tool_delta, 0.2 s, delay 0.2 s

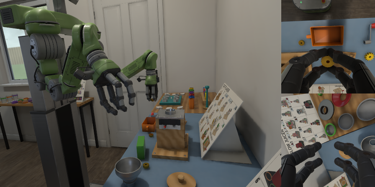R -63 136 477, 42 81 -41, -59 59 55, 24, tips 18 -20 146, 18 20 147, -18 20 146, -18 -20 147. L 53 270 1054, 0 100 1, 33 -1 94, 0, tips 19 4 146, 18 -8 146, -18 -6 147, -18 6 147. Base. Camera 466, -2 21 98, 100 8 0

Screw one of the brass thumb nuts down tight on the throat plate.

R500500500500500500501t500500500i500500500m500500500r500500500 L467444487501500424500t500495498i500508497m500511495r500490495 B500500500
